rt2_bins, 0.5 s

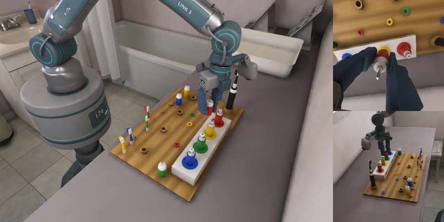R 665 -33 161, -2 -1 -100, 71 70 -2, 27. Camera 667 -602 616, -21 73 -65, 96 28 0

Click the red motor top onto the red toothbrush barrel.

0 157 166 122 129 128 122 254
